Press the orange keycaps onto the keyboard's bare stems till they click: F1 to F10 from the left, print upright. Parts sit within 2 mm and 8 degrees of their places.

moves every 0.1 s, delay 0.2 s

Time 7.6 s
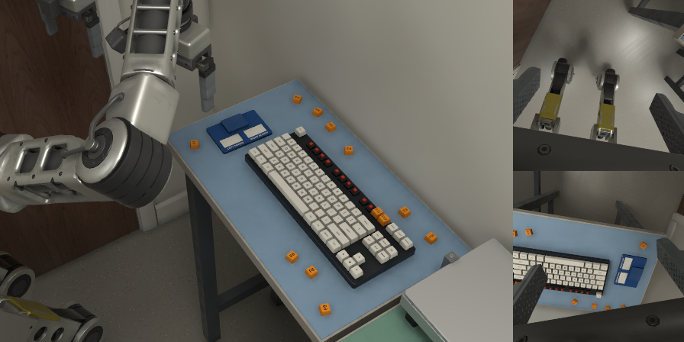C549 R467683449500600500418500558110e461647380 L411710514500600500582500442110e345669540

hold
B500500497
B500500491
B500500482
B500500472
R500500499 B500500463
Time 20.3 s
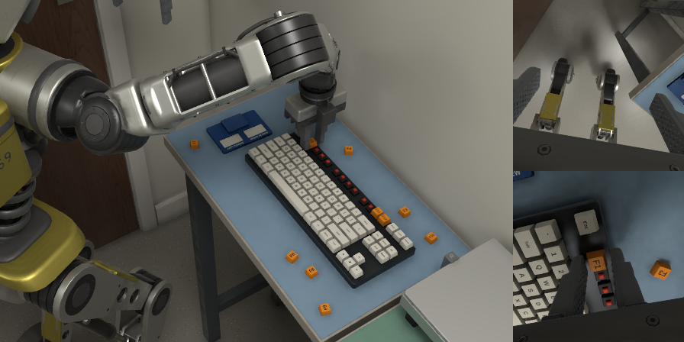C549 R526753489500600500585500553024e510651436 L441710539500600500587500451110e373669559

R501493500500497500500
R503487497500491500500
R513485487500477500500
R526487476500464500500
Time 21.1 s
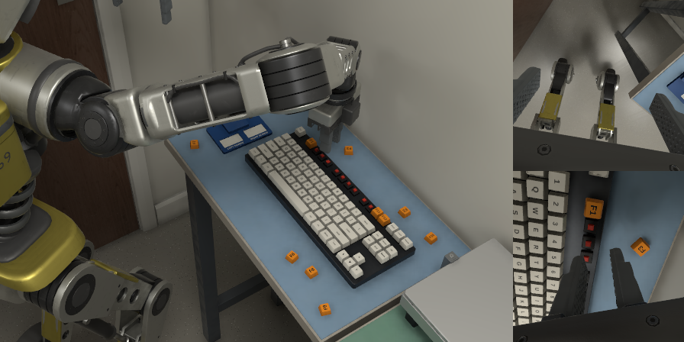C549 R536746479500600500552500585024e511655422 L441710539500600500587500450110e373669559

R545503458499468500500
R543505459499467500500
R536509466499466499500
R527512476500467499500
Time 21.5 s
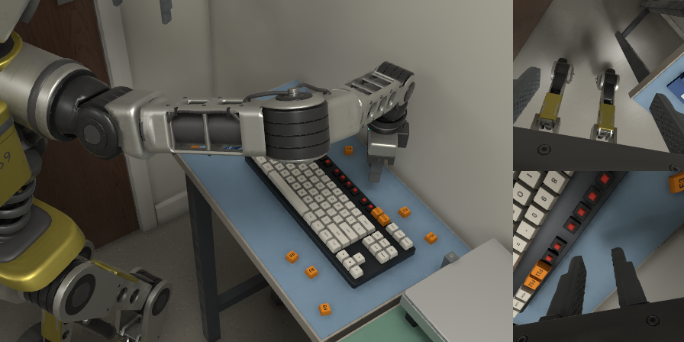C549 R556746461499600500506500600027e512665410 L441710539500600500587500450110e373669559

R515511487500475499500
R506508495499484499500
R502504499
R501501500500498500500
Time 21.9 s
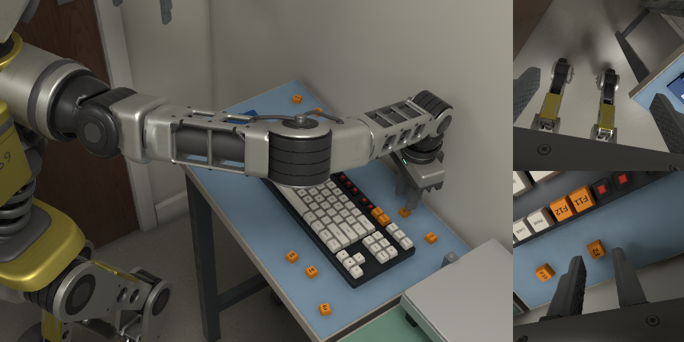C549 R567750450500600500462500592027e513673408 L441710539500600500587500450110e373669559

hold
hold
R500508500
R500516500500499499500
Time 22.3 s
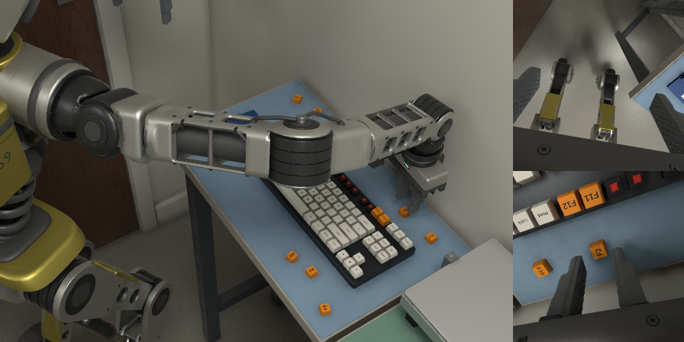C549 R568751450500600500455500589027e513674409 L441710539500600500587500450110e373669559

R500517500
R500513501500500500500
R500507501
R500503500500500500484
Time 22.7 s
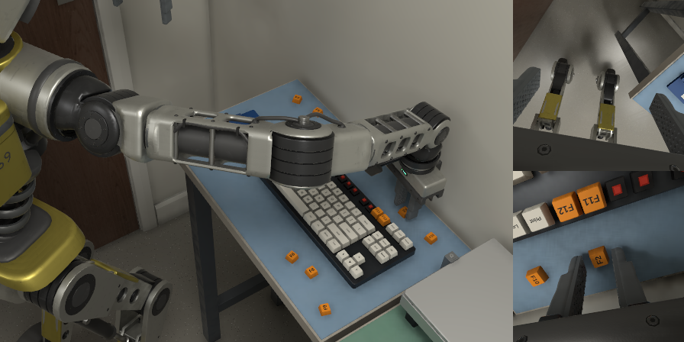C549 R568757450501600500454501589027e514675410 L441710539500600500587500450110e373669559

hold
hold
hold
R500499500
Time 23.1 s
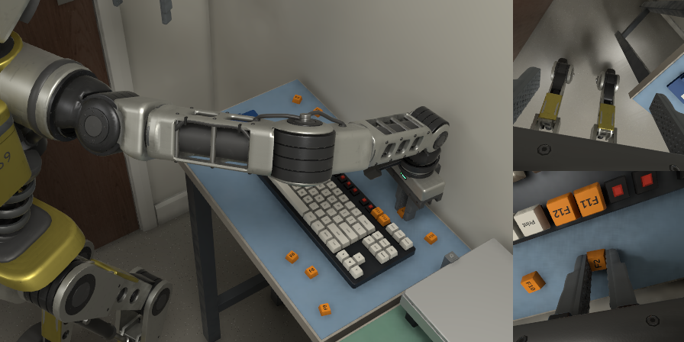C549 R568758450500600500455501589017e514675411 L441710539500600500587500450110e373669559

R500492500500500500494
R499483500500503500500
R498478501500519500500
R496478501500537500500
R493480503500547500500
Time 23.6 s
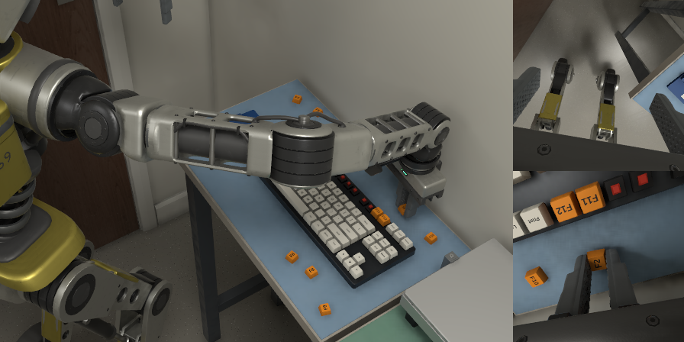C549 R568755450501600500456500590017e513675409 L441710539500600500587500450110e373669559

R489483505500551500490
R485486508500552501500
R483488510500551501500e494476504
R480491512500551500500
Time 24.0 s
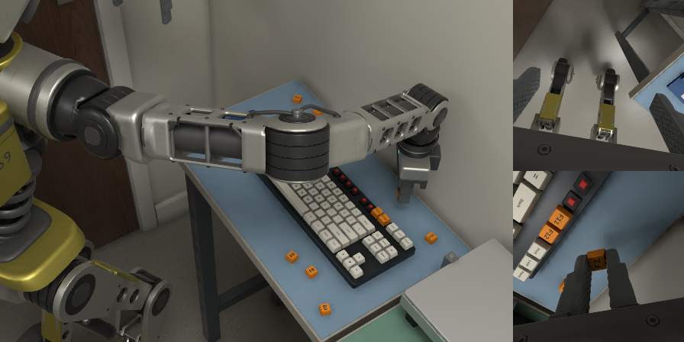C549 R565746451501600499520500598016e511669408 L441710539500600500587500450110e373669559

R478493514500552500500
R477494515501552500500
R477496517501552500500
R476497519500551500500e494476518
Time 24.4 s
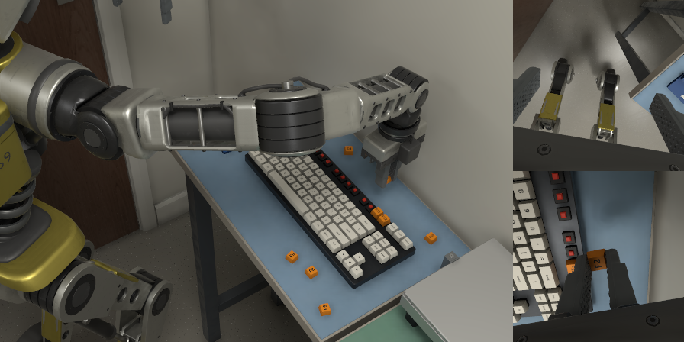C549 R556742456500600499583501556016e509658410 L441710539500600500587500450110e373669559

R476498520500551501500e493475523
R477499520500551500500
R478500520500551500500
R479501521501552500500
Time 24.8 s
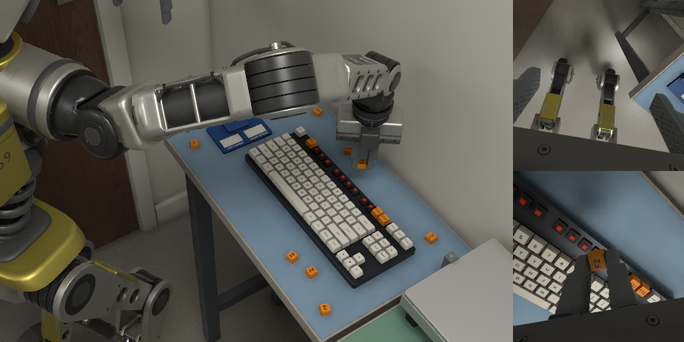C549 R546740464500600500598500482016e506648417 L441710539500600500587500450110e373669559

R480502521501552500500e495489522
R482503520500551500500e500499511
R485504519500552500500e504505505
R487505517501552500500e505505506
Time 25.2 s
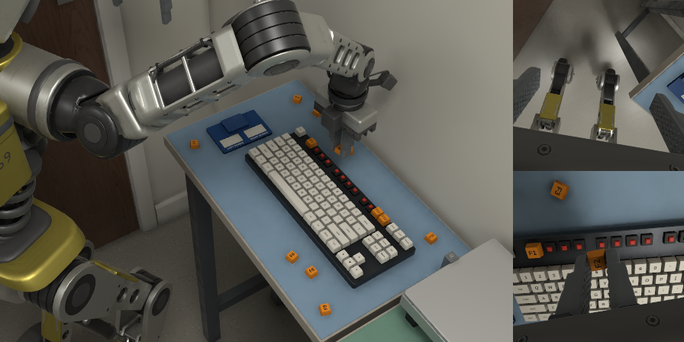C549 R536741474500600500557500418016e503640429 L441710539500600500587500450110e373669559

R489507516501552500500e505505507
R492508513500552500500e505506509
R494510510500551501500e504506509
R496510507500546500500e504506507
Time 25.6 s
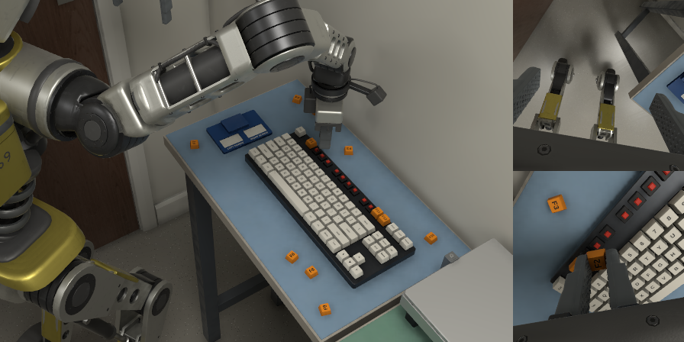C549 R531743481500600501483501401016e505642432 L441710539500600500587500450110e373669559

R498510504500539500500e503505506
R499508502500527500500e502503505
R500504501500516500500e502503501
R500501500500507500500
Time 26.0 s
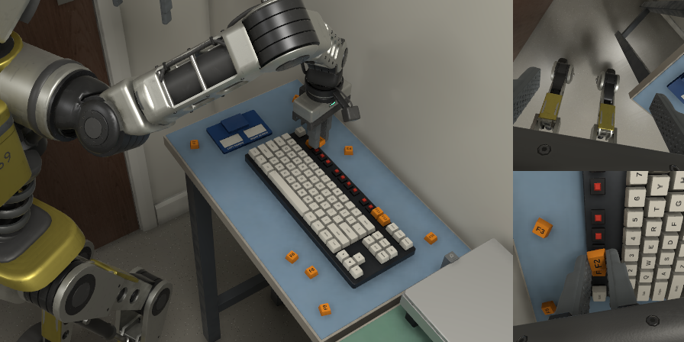C549 R529747485500600500424500434016e506644435 L441710539500600500587500450110e373669559

hold
R500501500
hold
R500500500501500500500
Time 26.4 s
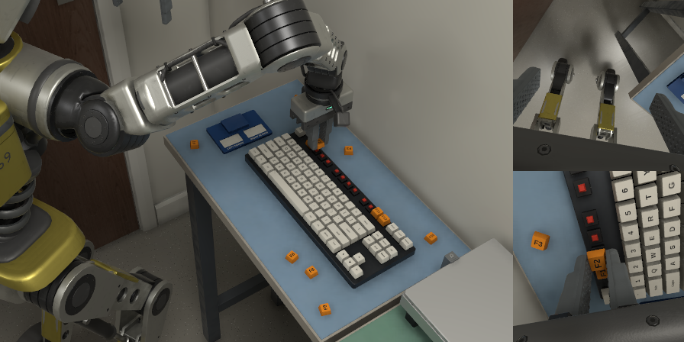C549 R529749485500600500416500446016e507645436 L441710539500600500587500450110e373669559

R499502501503500499500
R498505502504500499500
R498507502
R500507501501501500500
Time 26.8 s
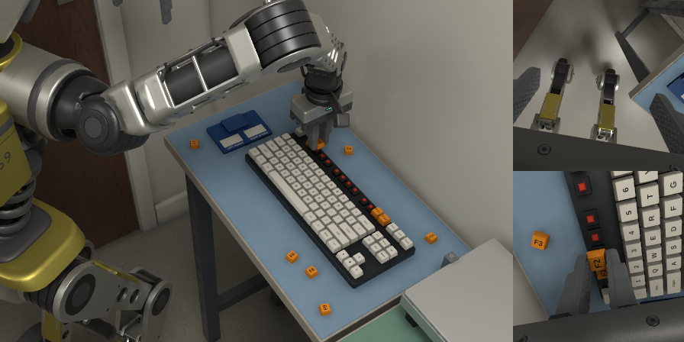C549 R528749485501600502416502446016e507645435 L441710539500600500587500450110e373669559

R500508501
R500508500
R500511500
R500515500
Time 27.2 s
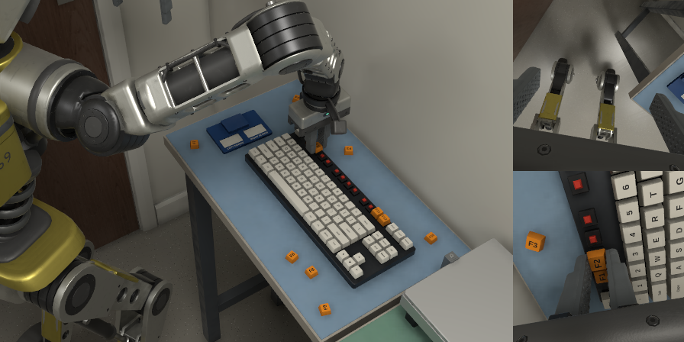C549 R528752486501600504415503447016e508646436 L441710539500600500587500450110e373669559

R500515500
R500515499500500501500
hold
hold
